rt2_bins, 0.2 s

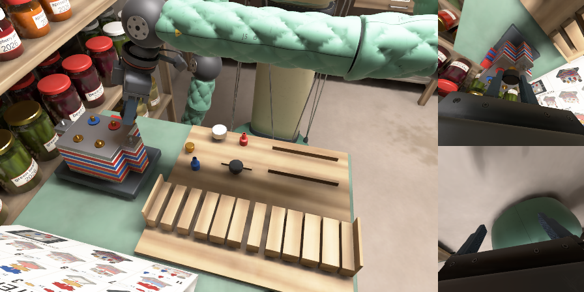R 267 -297 198, -36 34 -87, -87 -46 18, 110. L 746 -206 1023, 21 -31 -93, 82 57 0, 35. Base. Camera 1115 157 1441, -62 -25 -74, -37 93 -1

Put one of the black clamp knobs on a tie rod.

0 128 128 128 128 128 128 0 139 86 137 127 127 157 186 128 128 128
